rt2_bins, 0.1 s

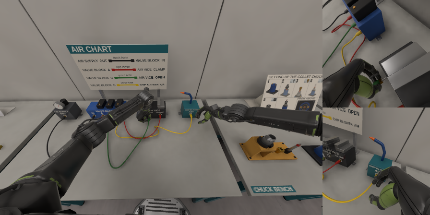R 530 -204 119, -3 42 -91, 100 8 1, 28, tips 15 25 124, 24 68 125, 7 68 125, -10 40 66, -22 39 59. L 577 118 50, 15 -42 -89, 5 -90 43, 8, tips 14 -35 124, 23 -59 125, 4 -58 125, -10 -43 56, -22 -42 51. Base. Camera 106 3 629, 71 4 -70, 5 -100 0

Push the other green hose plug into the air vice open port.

0 128 128 128 128 128 128 182 128 128 128 128 128 128 128 128 128 128 128 128 128 128 128 131 128 128 128 128 128 255 128 128 128 128 128 128 128 128 128 128 128 128 128 128 128 128 128 128
